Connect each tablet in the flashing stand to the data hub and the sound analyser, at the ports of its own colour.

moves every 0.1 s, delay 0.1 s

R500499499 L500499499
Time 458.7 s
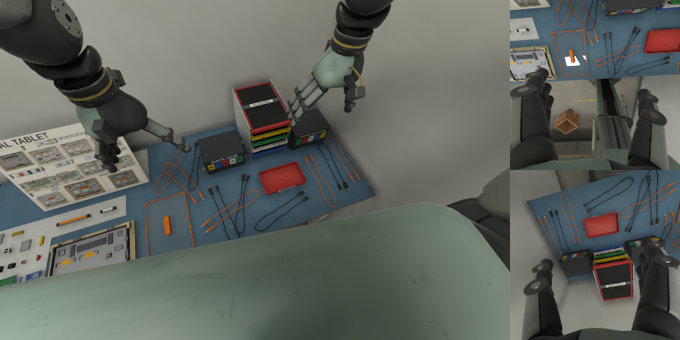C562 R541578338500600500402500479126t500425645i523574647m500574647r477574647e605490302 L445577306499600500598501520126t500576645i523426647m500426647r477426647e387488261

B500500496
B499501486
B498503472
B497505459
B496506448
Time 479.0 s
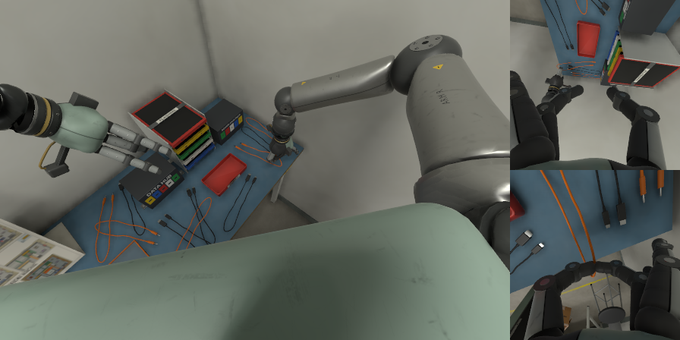C562 R526662359504600505585494552000t500492629i523585642m500506631r477583643e581548336 L432581316527587540417500556034t500527645i523398629m500475646r477398629e361521234

R501474499504536507500i500498501r500500499
R501477499504538507500
R501477500503538508500r500498501
R500477500503538509500i500499500r500495502e516495493 Le500500502
R500477499503538510500e515495493
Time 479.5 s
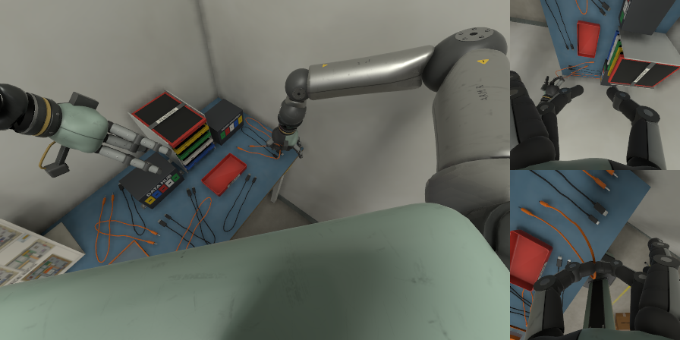C562 R526647359496599512599505488000t500492629i523582644m500506631r477583643e593544332 L432581317527587540417500556034t500527645i523398629m500475646r477398629e361521234

R500477499502538511500i500499500e516496492 Le500500502
R501478499501537511500i500498501e515497492
R501477499501538512500i500497501e514497492
R501477499500537512500
R501477499499536513500
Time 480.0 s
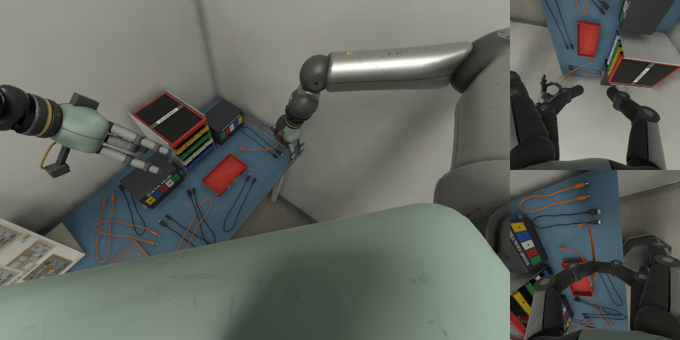C562 R526635359488597521563524426000t500492629i523579645m500506631r477578645e602542328 L432582317527587540417500556034t500527645i523398629m500475646r477398629e360521235

R500476500499537514500
R501478499498537515500
R501478499498536515500
R500477499497536515500e511493492
R500477499497535516500
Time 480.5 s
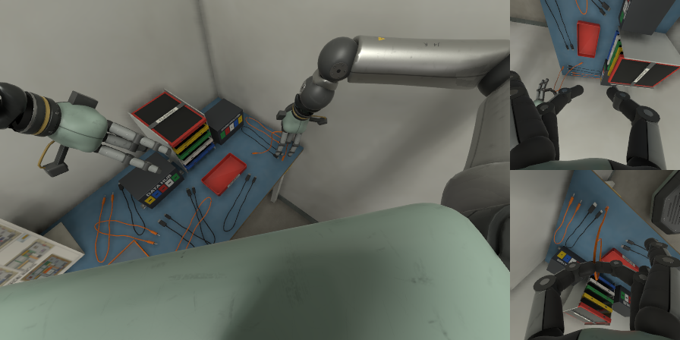C562 R526622360481594529494529404000t500492629i523578645m500506631r477578645e610541323 L432581317527587540417500556034t500527645i523398629m500475646r477398629e360521235

R500477499496536517500
R500477500495535518500
R496477500495534518500
R491481500495529516500 L502501500499498499500
R484488502497517509500 L508509506495493493500
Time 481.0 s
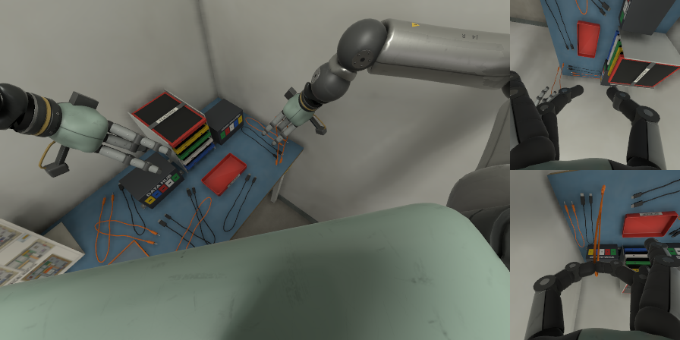C562 R525610360473589537430508429000t500492629i523578645m500506631r477578645e615539319 L432581317527587540417500556034t500527645i523398629m500475646r477398629e360521235

R480496503m500491495 L515517513490486486500
R487500502500501500500 L522526521484479481500
R496500500 L527531525480475478500e508498538
L530532525478473478500e511501541
L531532524476473478500
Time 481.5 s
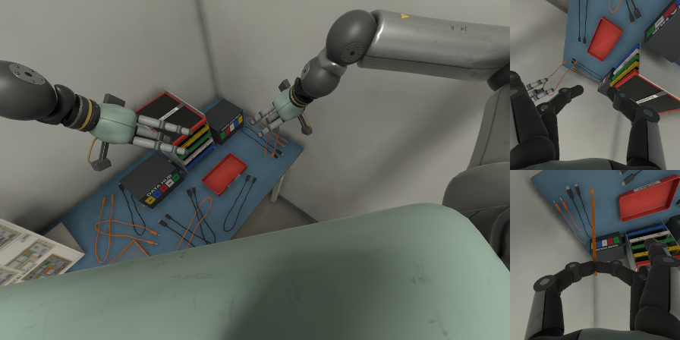C562 R518607361472588538419501441000t500492629i523578645m500506631r477578645e610538322 L442592325540586530409533525034t500527645i523398629m500475646r477398629e363520248

L530532524474474479500
L529533525473475481500
L529534526471475482500
L529533526470476484500
L529533525469477486500e524531541
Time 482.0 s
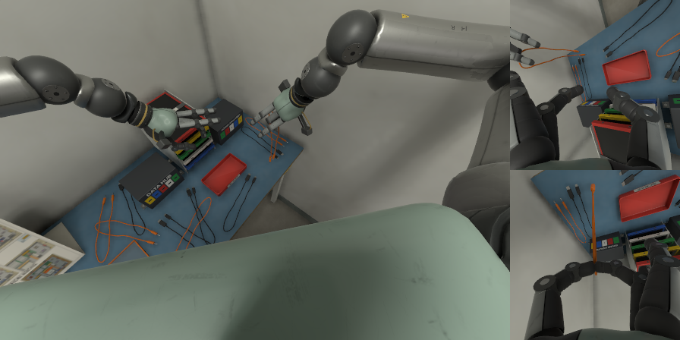C562 R518607361472588539420501440000t500492629i523578645m500506631r477578645e610538322 L458611340560579513432560458034t500527645i523398629m500475646r477398629e370529272

L531533525467478487500e529535541
L531532525466479488500e533538538
L531534524465480490500
L531532520470484492500
L532530514476488494500
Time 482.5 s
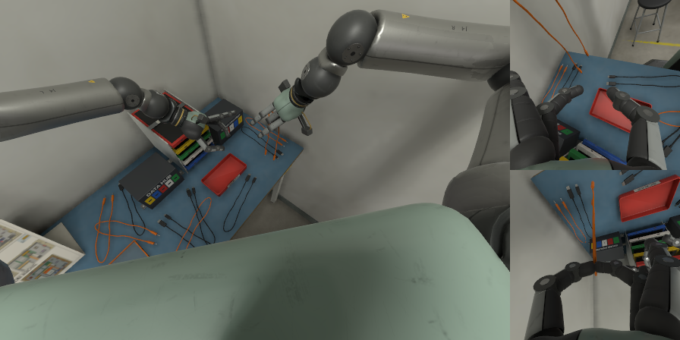C562 R518607361472588539420501440000t500492629i523578645m500506631r477578645e610538322 L474629354576565495471526408034t500527645i523398629m500475646r477398629e386549293

R500499498 L532527507484492497500
L531524501491495499500
L531522496496497499500
L532521494
L529519494
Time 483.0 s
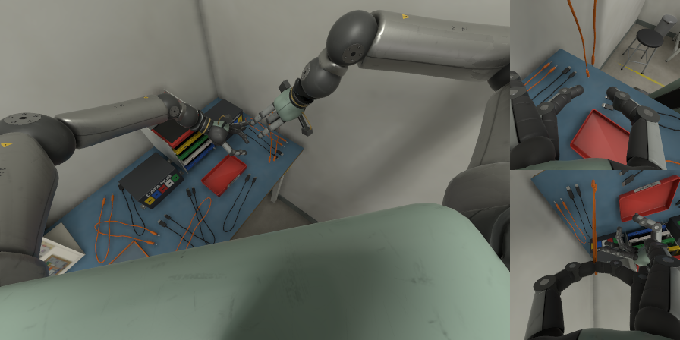C562 R518607361472588539420501440000t500492629i523578645m500506631r477578645e610538322 L492644358581557488485499401034t500527645i523398629m500475646r477398629e403565301

L526517495
L519513496
L513508496
hold
hold
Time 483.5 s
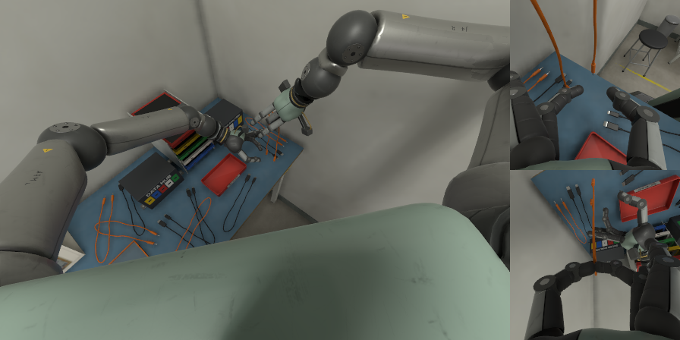C562 R518607361472588538420500440000t500492630i523578645m500506631r477578645e610538322 L505652356581557488486500401034t500527645i523398629m500475646r477398629e411572303

L499499499
hold
hold
R498499498
R498499498
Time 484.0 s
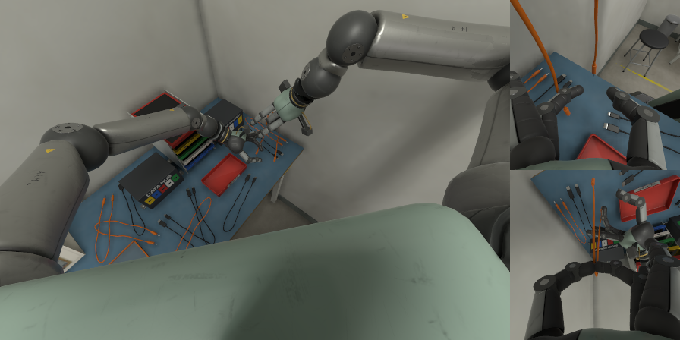C562 R518607361472588538420501440000t500492630i523578645m500506631r477578645e610538322 L505653356581557488486500401034t500527645i523398629m500475646r477398629e411572304

hold
hold
hold
hold
hold
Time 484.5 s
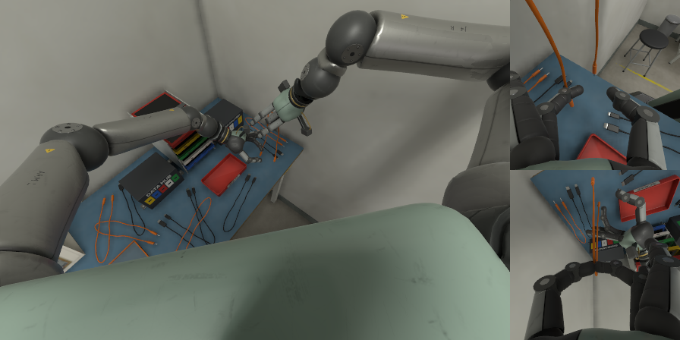C562 R518607361472588538420501440000t500492630i523578645m500506631r477578645e609538322 L505653356581557488486500401034t500527645i523398629m500475646r477398629e411572304

hold
hold
hold
hold
hold
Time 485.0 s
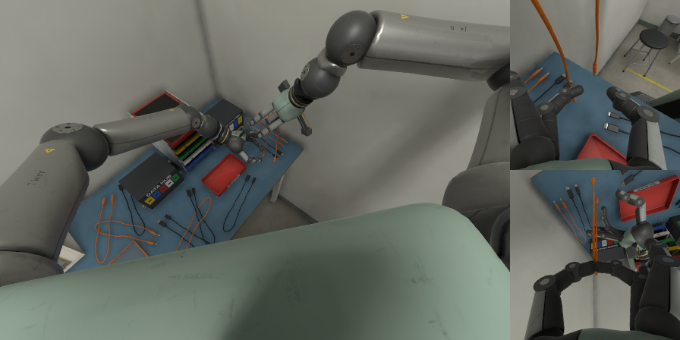C562 R518607361472588538420501440000t500492630i523578645m500506631r477578645e609538322 L505653356581557488486500401034t500527645i523398629m500475646r477398629e411572303

hold
hold
hold
hold
hold
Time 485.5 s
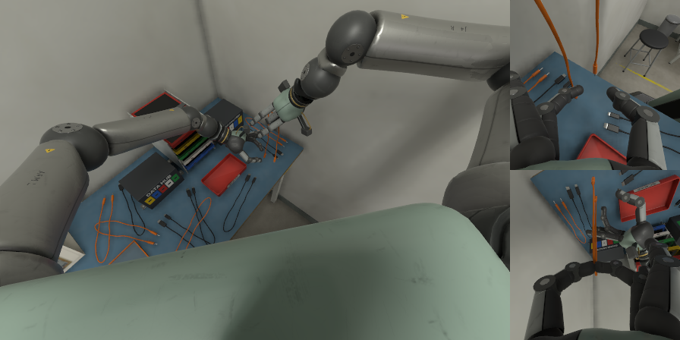C562 R518607361472588538420501440000t500492630i523578645m500506631r477578645e609538322 L505653356581557488486500401034t500527645i523398629m500475646r477398629e411572303

hold
hold
hold
hold
hold
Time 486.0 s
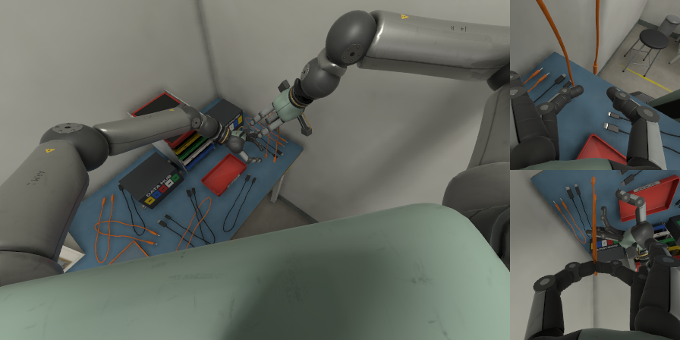C562 R518607361472588538420501440000t500492630i523578645m500506631r477578645e609538322 L505653356581557488486500401034t500527645i523398629m500475646r477398629e411572303

hold
hold
hold
hold
hold
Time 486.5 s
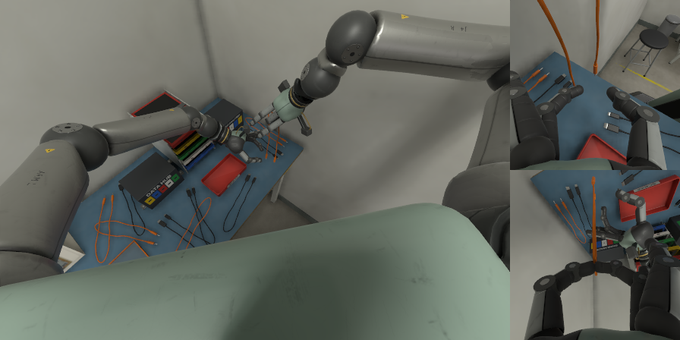C562 R518607361472588538420501440000t500492630i523578645m500506631r477578645e609538322 L505653356581557488486500401034t500527645i523398629m500475646r477398629e411572303

hold
L503504496500496500500e497502497
L508508493500492500500
L514508492500491500500
L520506494500492500500
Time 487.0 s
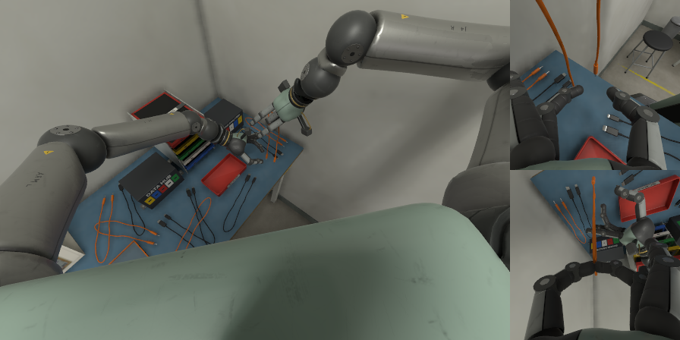C562 R518607361472588538420501440000t500492630i523578645m500506631r477578645e609538322 L507655355582557493491500400034t500527645i523398629m500475646r477398629e410574302

L523503496
L523501497
L519500498
L514499499
L506499499
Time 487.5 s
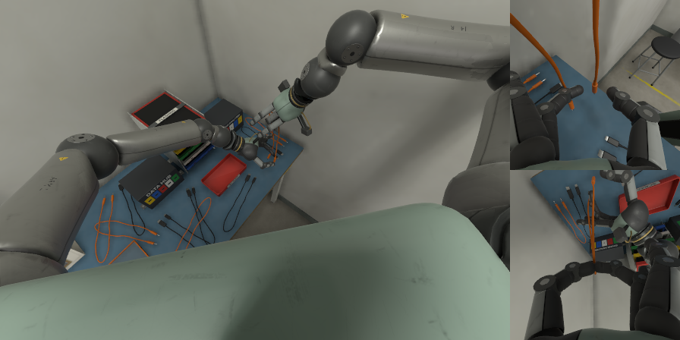C562 R518607361472588538420501440000t500492630i523578645m500506631r477578645e609538322 L519657354582557498498500400034t500527645i523398629m500475646r477398629e414579302

hold
L499499498
hold
hold
L499499499
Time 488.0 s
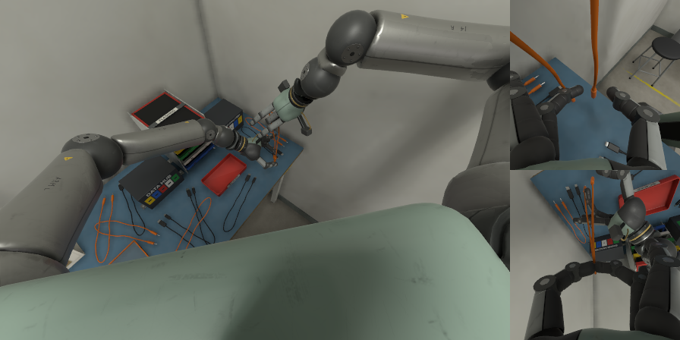C562 R518607361472588538420501440000t500492630i523578645m500506631r477578645e609538322 L521657354582557498498500400034t500527645i523398629m500475646r477398629e416579303

L498499499
L497499499
hold
hold
hold
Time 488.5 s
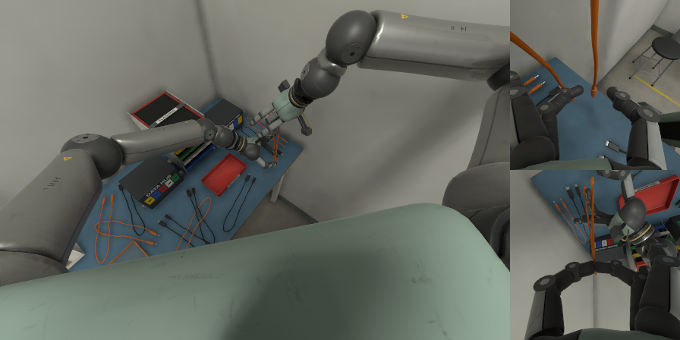C562 R518607361472588538420501440000t500492630i523578645m500506631r477578645e609538322 L520657354582557498498500400034t500527645i523398629m500475646r477398629e415579302

L499499499
L500499500t500497500m500502500
L501500501t500499500m500501500
L502501501t500494498i500501501m500508498r500501501
Lt500498500i500500499m500501500r500500499
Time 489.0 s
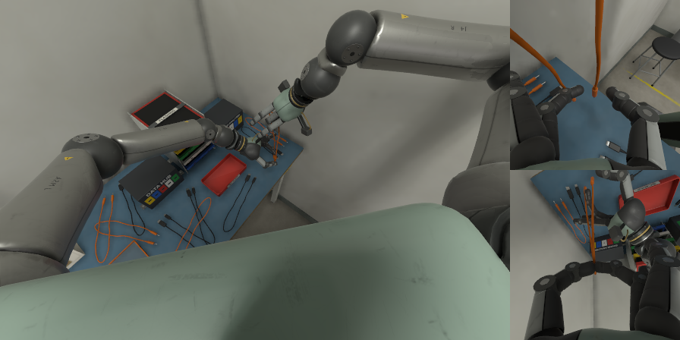C562 R518607361472588538420501440000t500492630i523578645m500506631r477578645e609538322 L520657354582557499498500400032t500526645i523398629m500476646r477398629e416579303

Lt500498500m500502500
Lt500494499i500502501m500507498r500502501
Lt500499501i500498498m500500501r500498498
Lt500496500m500502501
Lt500497501m500501502
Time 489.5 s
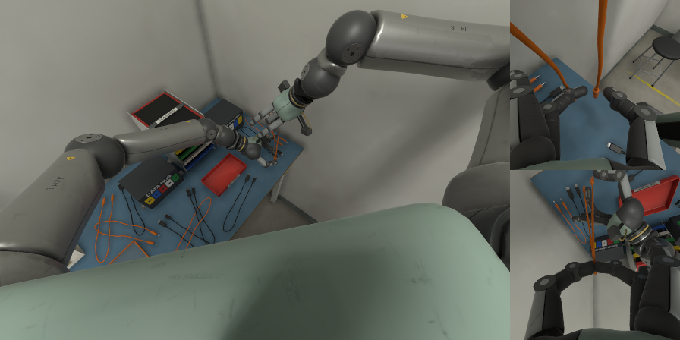C562 R518607361472588538420501440000t500492630i523578645m500506631r477578645e609538322 L521657355582557498498500400021t500521644i523403634m500482645r477403634e416579303

Lt500496501i500495496m500503501r500495496
Lt500496500m500504500
Lt500495500m500505500
Lt500495500m500505500
Lt500495500m500505500
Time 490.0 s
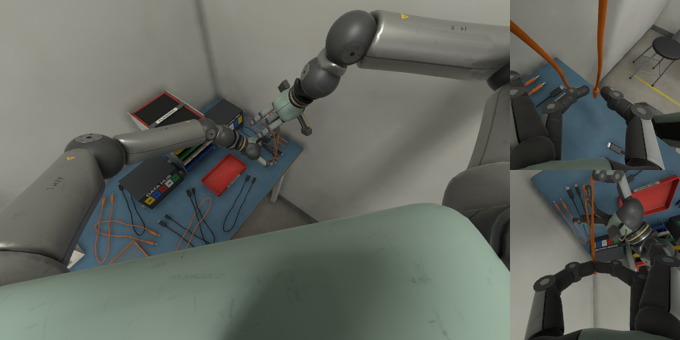C562 R518607361472588538420501440000t500492630i523578645m500506631r477578645e609538322 L521657355582557498498500400015t500517645i523398630m500485647r477398630e416579303

Lt500495500m500505500
Lt500495500m500505500
Lt500498499m500503499
Lt500492497i500502502m500513495r500502502
Lt500486494i500505504m500521490r500505504
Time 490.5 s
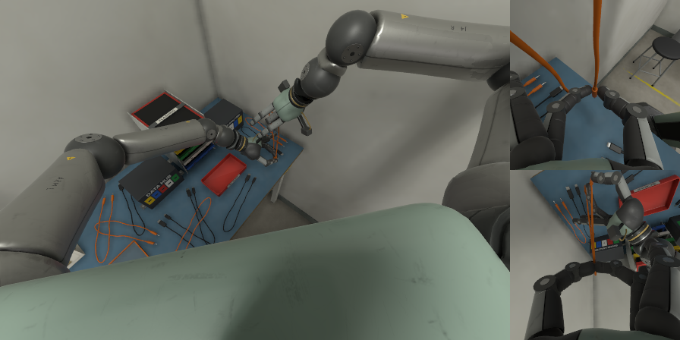C562 R518607361472588538420501440000t500492630i523578645m500506631r477578645e609538322 L521657355582557498498500400006t500512645i523397629m500489648r477397629e416579303

Lt500484493i500507505m500524488r500506505
Li500506505r500506505
Li500506505r500506505
Li500507505r500506505
Lr500507505
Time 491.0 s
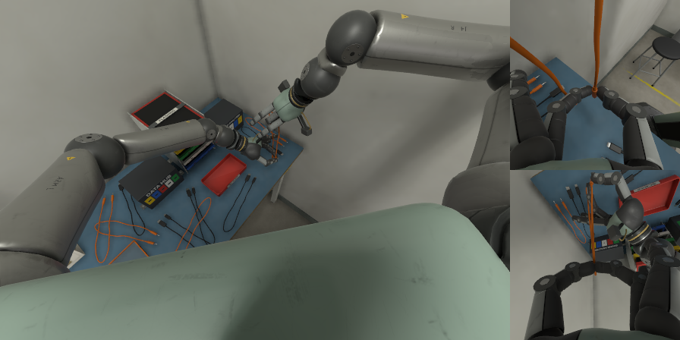C562 R518607361472588538420501440000t500492630i523578645m500506631r477578645e609538322 L521657355582557498498500400003t500511645i523404635m500490647r477404635e416579303

Li500505504
Li500506504
Li500506504r500503502
Li500503502r500503502
hold
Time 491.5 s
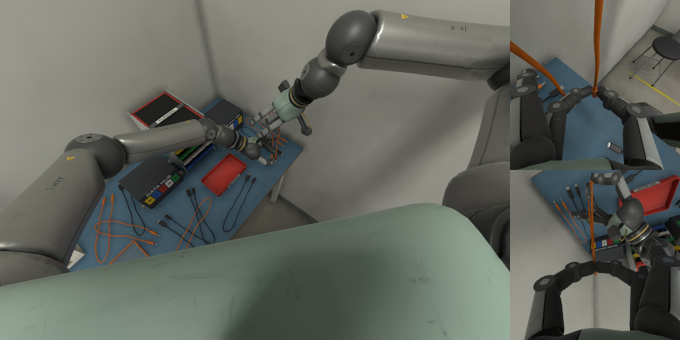C562 R518607361472588538420501440000t500492630i523578645m500506631r477578645e609538322 L521657355582557498498500400003t500511645i523414642m500490647r477411640e416579303

hold
hold
R506502497500499500500 L499497498501499501500
R513505496500498500500e513502490 L499495498501499503500
R522509494500498500500 L500493498500500504500
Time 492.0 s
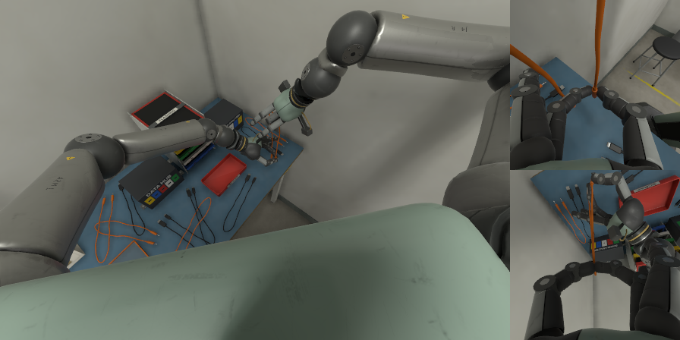C562 R519608360472588538420501440000t500492630i523578645m500506631r477578645e611538321 L521657354582558499499500400003t500511645i523414642m500490647r477414642e416579303

R528511493500497500500 L501491498500501505500
R533513492499496499500 L501490498500500506500
R533513492499495499500 L501489499500500506500
R533514491499495499500 L500490499500500506500e506484508
R533514491500496499500 L500490498500500506500
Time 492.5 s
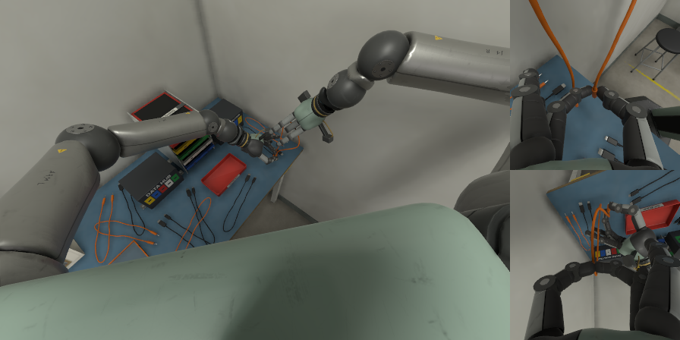C562 R534614358470589535424501435000t500492630i523578645m500506631r477578645e624542309 L521653354575566499499500400003t500511645i523414642m500490647r477414642e416573305

R532514492500496499500 L499490498500500507500
R532513492500496499500 L500490498500500506500
R530512493500496500500t500499498i500507497m500499498r500507497 L500490499501500506500
R527511493499496500500t500488500i500517491m500512500r500517491 L500492498500500505500
R520508495t500480500i500519489m500521500r500519489 L500493498500500504500
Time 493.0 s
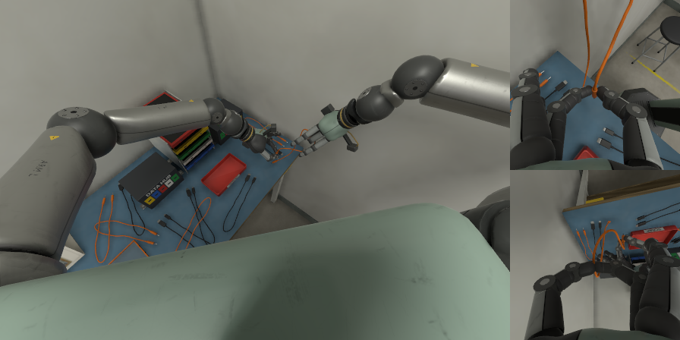C562 R552622354468589533430501429000t500491630i523579645m500506630r477579645e636546291 L521648354567574500499500400003t500511645i523414642m500490647r477414642e418566308

R512505496500498499500t500480501i500517488m500521501r500515490 L499496498
R505502498i500511491r500510492 L498497500500500501500
R502499498i500504496r500507494
R505494497i500504496 L499499499
R511488496i500504496
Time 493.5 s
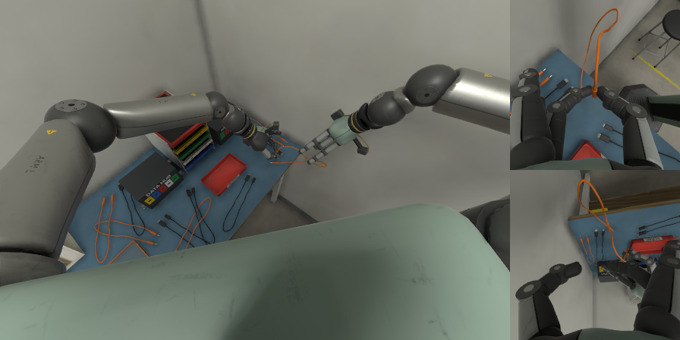C562 R559625353468590531432501426038t500472630i523599632m500527631r477600631e639546285 L521647354564577499499500400003t500511645i523414642m500490647r477414642e419563309

R518481494t500500499i500502498
R524477493i500505496
R525476493i500502498
R523477494i500505495
R517482495 L499499499
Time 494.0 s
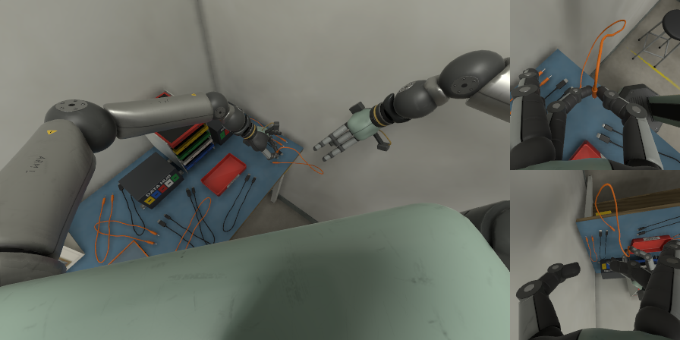C562 R570615351468589531432501427040t500470629i523599633m500528631r477602629e643545275 L521647354564577499499500400003t500511645i523414642m500490647r477414642e419563309

R511489496i500504496
R505494498
hold
Ri500506494
hold
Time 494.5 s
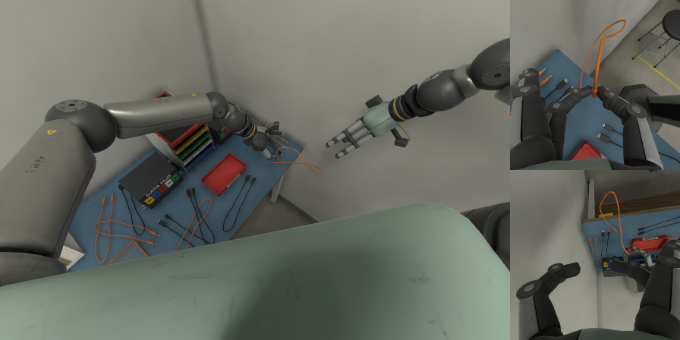C562 R575610350468590531432501427040t500470628i523598633m500528631r477602629e644545270 L521647354564577499499500400003t500511645i523414642m500490647r477414642e419563309

hold
Ri500504496
Rt500498503m500502502
Rt500490510m500512510
Rt500475517m500528516
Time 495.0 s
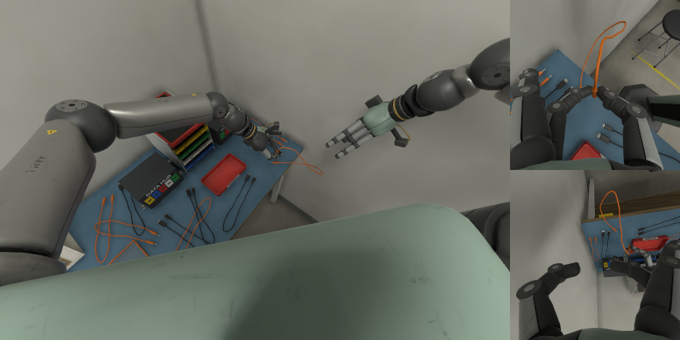C562 R575610350468590531432501427040t500470629i523599633m500528631r477602629e644545270 L521647354564577499499500400003t500511645i523414642m500490647r477414642e419563309

Rt500461515i500502498m500535514
Rt500463507m500530507
Rm500521500
Ri500505495
hold
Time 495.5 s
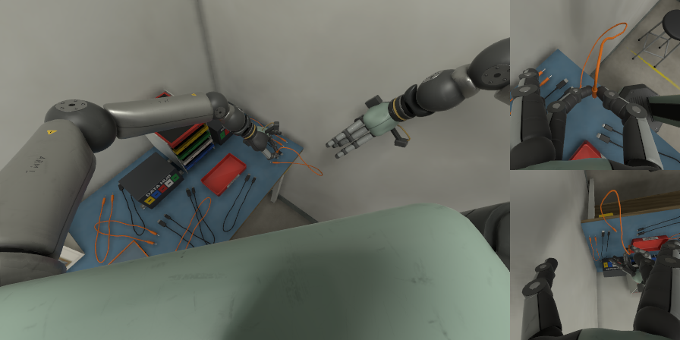C562 R575610350468590531432501427123t500429646i523597634m500569648r477602629e644545270 L521647354564577499499500400003t500511645i523414642m500490647r477414642e419563309

hold
R497502499498506503500t500503500m500496500 L499497497502501500500
R495506499496512507500t500507500m500492500 L499495496503502501500
R492510499494518511500t500510500m500490500 L499492495505504501500
R490514498492524514500t500511500m500489500 L499490493506505502500
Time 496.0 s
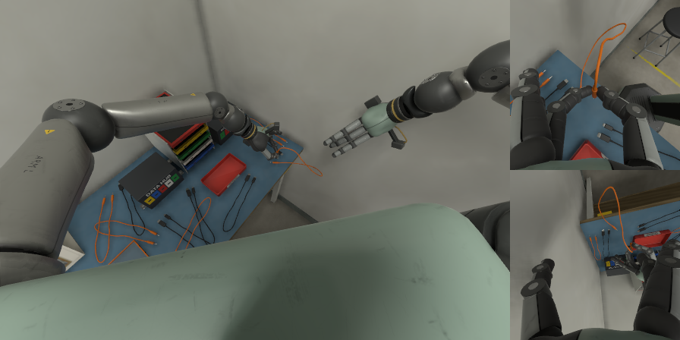C562 R574611350467589531426496433123t500428645i523598633m500569647r477602629e644545269 L521646354563577500498502400003t500511645i523414642m500490647r477414642e419562309

R488517499489529518500t500509500m500489500 L498489492508505502500
R487520499486533521500t500508500m500489500 L499487491509506503500
R487521499483534521500t500506500m500489500 L499485491509508504500
R486521499482533522500t500506500m500489500 L499483493510509504500
R486521499481533522500t500506499m500488500 L499480496512511505500e504475504
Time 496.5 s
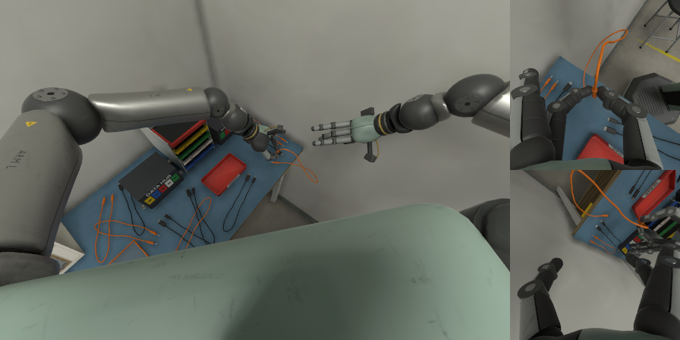C562 R568622350455584532411457487094t500441646i523598633m500553647r477602629e644545268 L521640350559580505486517402003t500511645i523414642m500490647r477414642e416556310

R486522499479533522500t500507499m500488500e498505507 L498475500515513507500
R486521499479532522500t500508499m500488500 L498471504517516509500
R486521499479532522500t500509500m500488500 L498467508519519511500
R486521499479531522500t500509500m500488500 L499460513522523513500e519451501
R487522498478530522500t500509500m500489500 L498457518525526515500
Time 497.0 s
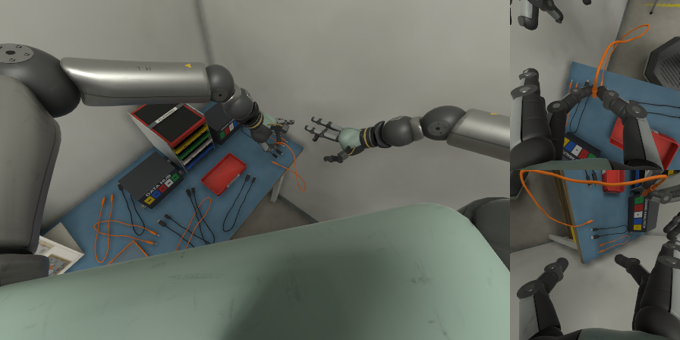C562 R560633350442575532449436557068t500450645i523598633m500536647r477602629e643547272 L520625352549586514456539419003t500511645i523414642m500490647r477414642e419539311

R488520498479527521500t500509500m500495500 L497455522526527517500
R488518499480524519500t500509500m500496500 L497454524526527518500
R488516499480522518500t500511500 L496453526524528521500e531452488
R489515499481520517500t500512500 L496454526521528523500e535454485
R490515499481519516500t500502500m500498500e494506517 L498455525519527523500e536461484
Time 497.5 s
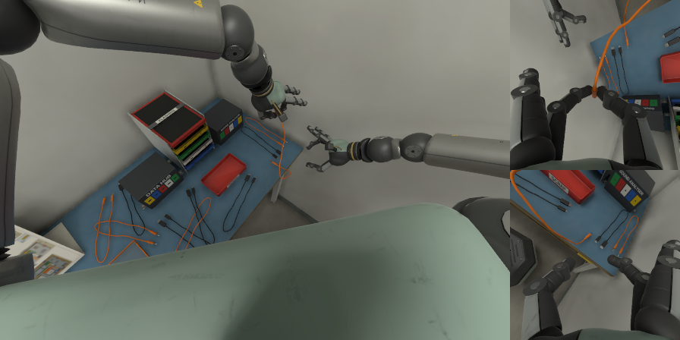C562 R553645350432565535508460591046t500463645i523598633m500526647r477602629e641551278 L517602365532588534412541475003t500511645i523414642m500490647r477414642e432512308

R491513499482516515500t500503499i500504497m500493498r500498502 L498461522516523522500e534469484
R491510500486512512500t500502500i500505496m500499500r500500499 L497468517512518518500e529477486
R492510499489509508500t500505500m500501500 L497473512508514514500
R492506501493506505500 L498480507505509509500
R493504501497504503500t500501500m500500499r500502498 L498486503503505505500
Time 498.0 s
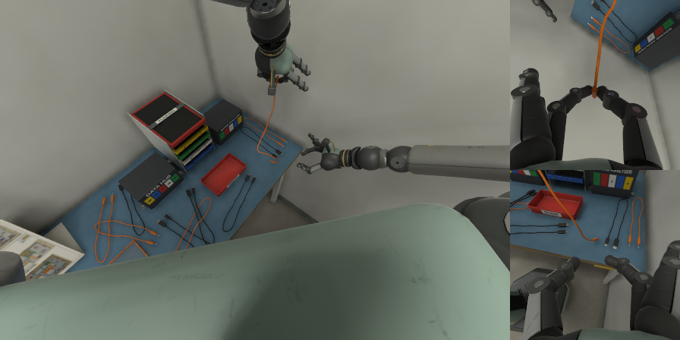C562 R548652351427558535539495592036t500469645i523601630m500523646r477600631e638555286 L516582377515587547402506520003t500511645i523414642m500490647r477414642e447495299

R492504501499502502500t500503499i500499500m500494498r500502498 L498489501502502502500
R492504502499501501500t500502500i500501499m500501500r500504496 L499489500501501501500
R492504503i500502498 L500489499
R492504503r500504496 L500489498
R491504503 L499489498
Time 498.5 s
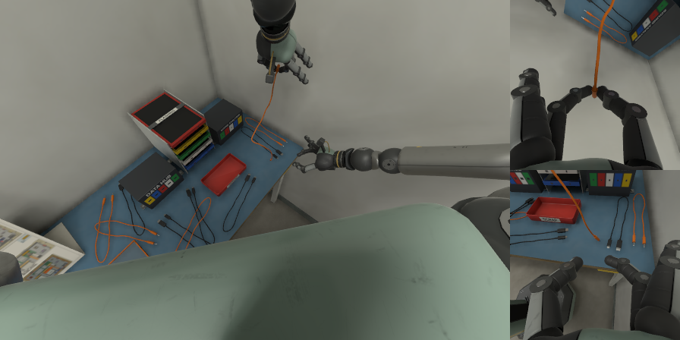C562 R545655352426557535543500590033t500473645i523600632m500523646r477598633e636557290 L516576379513586549403500526003t500511645i523414642m500490647r477414642e449492297

R491504503 L498489499
R491504503i500503497 L498489499
R491505503r500504496 L499489498
R491504503 L499489498
R491504503 L499489498
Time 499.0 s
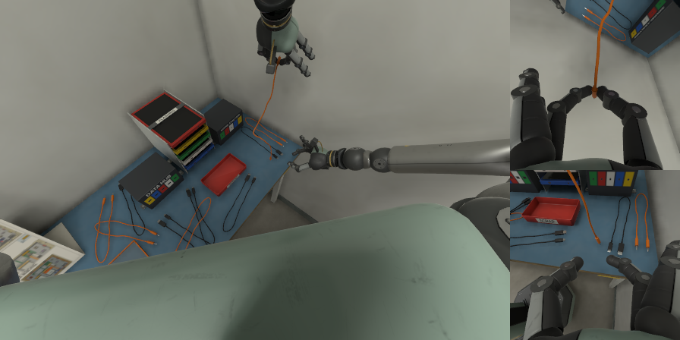C562 R540658354426557535543500590034t500473645i523600631m500525646r477598633e633560295 L516571379513586549403500525003t500511645i523414642m500490647r477414642e449490295

R492504503 L499489498
R491504502r500504496 L499488498
R491504502 L499488499
R491505503 L499489498
R491505503 L499490498e505496496
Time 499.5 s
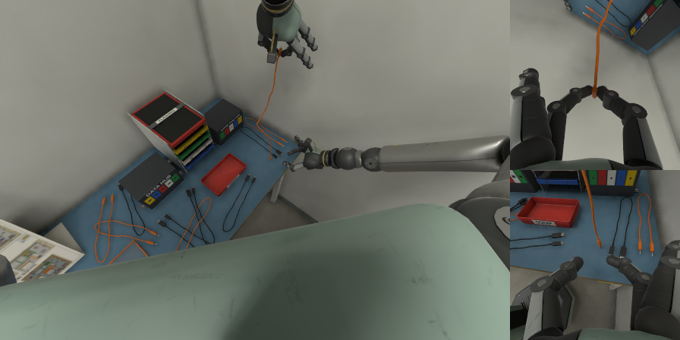C562 R536661356426557536543500590034t500473645i523600631m500525646r477597634e630563299 L516565379513586549403500525003t500511645i523414642m500490647r477414642e449488294

R491504503 L498489499
R491504503r500504496 L499489498
R492504503 L499489498
R493503502 L499487498
R495501501 L499486498
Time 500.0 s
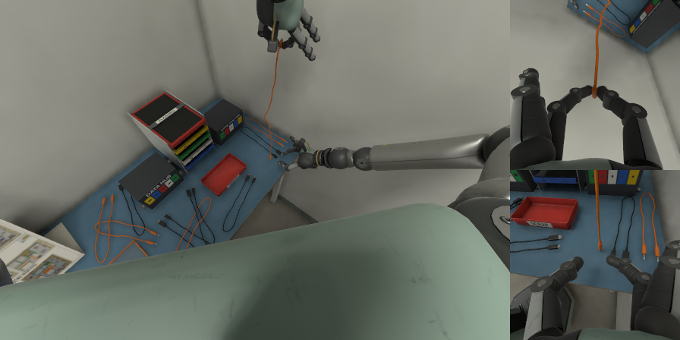C562 R531664359426557535543500590034t500473645i523600631m500525646r477597634e626566303 L516559379513586549403500525003t500511645i523414642m500490647r477414642e450486292

R497500500r500504497 L499485498
L499486498
L499491498
Rr500504496
hold
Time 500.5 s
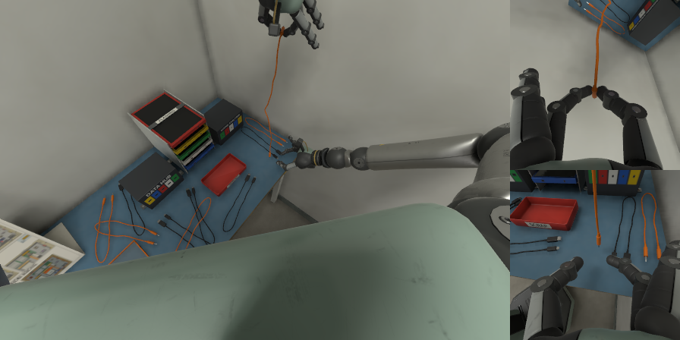C562 R530665359426557536543500590034t500473645i523600631m500525646r477599632e625567304 L516553379513586549403500525003t500511645i523414642m500490647r477414642e451484290

Rr500504497
hold
hold
hold
hold
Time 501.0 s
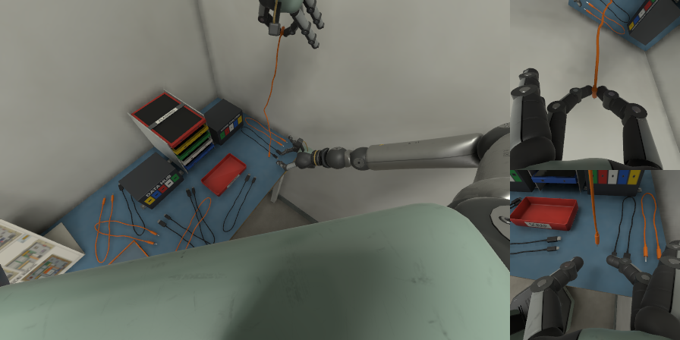C562 R530665359426557536543500590034t500473645i523600631m500525646r477602629e625567303 L516553379513586549403500525003t500511645i523414642m500490647r477414642e451484290

hold
hold
hold
hold
R497503502
R494507505e490505511
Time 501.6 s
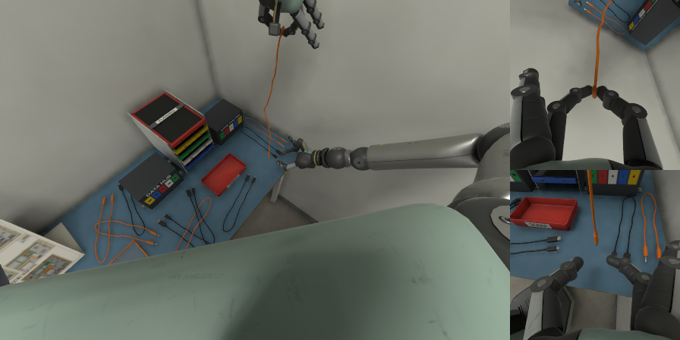C562 R530665359426557536543500590034t500473645i523600631m500525646r477603629e625567303 L516553379513586549403500525003t500511645i523414642m500490647r477414642e451484290

R488506508
R483503509
R480501509
R481500508
R484499506
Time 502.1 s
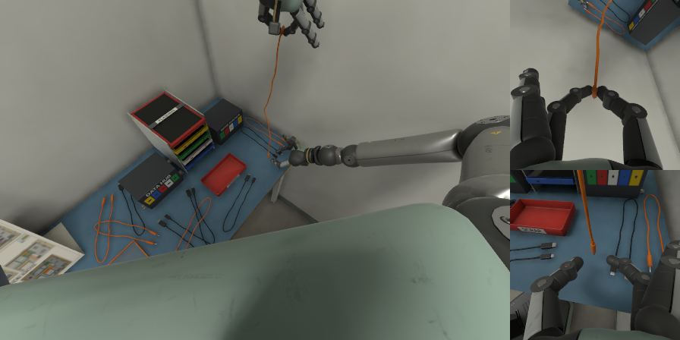C562 R523667364426557535543500590034t500473645i523600631m500525646r477603629e619569309 L516553379513586549403500525003t500511645i523414642m500490647r477414642e451484289

R489498504
R494498501
hold
hold
R498501499t500503500i500502498m500497500
